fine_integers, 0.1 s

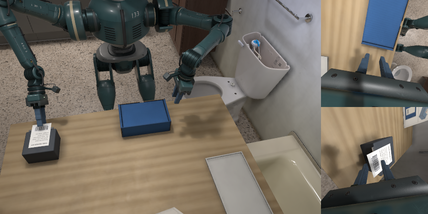R 454 -407 88, 71 -3 -70, 70 -4 71, 37. L 494 167 162, -2 -20 -98, -100 4 1, 30. Base. Camera 1167 -98 924, -63 19 -75, 24 97 4
45439,-40717,8815,17949,17012,7216,3708,49410,16747,16168,20649,-21514,2043,3015,0,0,0

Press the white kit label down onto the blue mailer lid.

45668,-40738,9038,17951,17017,7218,3428,49435,16751,16147,20649,-21513,2042,3015,21,4,6
